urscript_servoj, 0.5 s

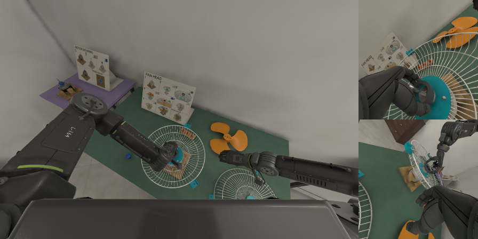R joints 33 80 -88 121 49 -10 -26, 313 -252 152, 26 -4 -96, 25 97 3, 46, tips 13 10 105, 17 69 105, 4 69 105, -11 69 102, -23 71 92. L joints 77 18 -136 118 10 -70 120, 359 32 147, 0 0 -100, -96 28 0, 50, tips 12 -8 104, 20 -70 105, 5 -71 105, -9 -36 47, -18 -35 43. Torso joints 869. Base. Head 0 54. Camera 126 -2 789, 58 0 -81, 0 -100 0
servoj([0.5704, 1.3995, -1.5346, 2.1066, 0.8527, -0.1828, -0.4571]) # right
rq_move(110) # right
set_thumb([0.013, 0.010, 0.105]) # right
set_index([0.017, 0.069, 0.105]) # right
set_middle([0.004, 0.069, 0.105]) # right
set_ring([-0.011, 0.069, 0.102]) # right
set_little([-0.023, 0.071, 0.092]) # right
servoj([1.3459, 0.3215, -2.3682, 2.0618, 0.1756, -1.2175, 2.0938]) # left
rq_move(98) # left
set_thumb([0.012, -0.008, 0.104]) # left
set_index([0.020, -0.070, 0.105]) # left
set_middle([0.005, -0.071, 0.105]) # left
set_ring([-0.009, -0.036, 0.047]) # left
set_little([-0.018, -0.035, 0.043]) # left
set_torso([0.869])
set_base([0.000, 0.000, 0.0000])
set_head([0.0013, 0.9486])

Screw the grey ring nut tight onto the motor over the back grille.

servoj([0.5710, 1.3998, -1.5350, 2.1072, 0.8538, -0.1828, -0.4577]) # right
rq_move(109) # right
set_middle([0.003, 0.069, 0.105]) # right
set_ring([-0.011, 0.068, 0.102]) # right
set_little([-0.023, 0.070, 0.092]) # right
servoj([1.3230, 0.3214, -2.3581, 2.0428, 0.1696, -1.2157, 2.0803]) # left
rq_move(146) # left
set_thumb([0.014, -0.034, 0.099]) # left
set_index([0.019, -0.057, 0.103]) # left
set_middle([0.005, -0.058, 0.102]) # left
set_ring([-0.009, -0.035, 0.047]) # left
set_base([0.000, 0.000, -0.0001])
set_head([0.0042, 0.9501])
